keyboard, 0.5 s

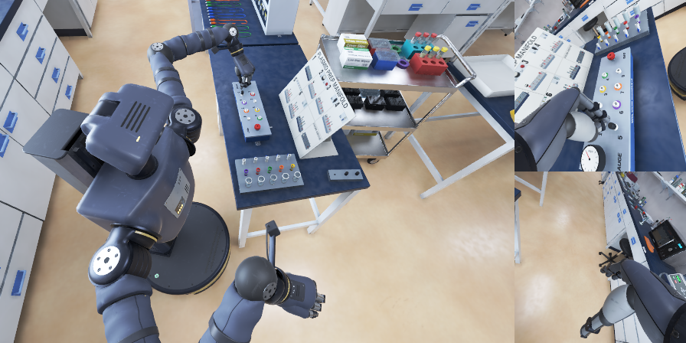R 144 628 38, 0 100 0, 98 0 -18, 96, tips 15 -12 123, 21 106 124, 4 106 125, -13 107 122, -28 104 102. L 0 754 921, 1 100 1, -69 0 72, 0, tips 15 -46 122, 25 -50 126, 6 -50 125, -10 -42 56, -22 -41 51. Base. Camera 1663, 8 86 51, 100 -9 0

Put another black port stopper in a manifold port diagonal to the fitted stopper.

L> d6 r14 s72 z29 thumb -1 20 2 index 0 -19 1 middle 0 -18 2 ring 0 2 9 little 0 2 5
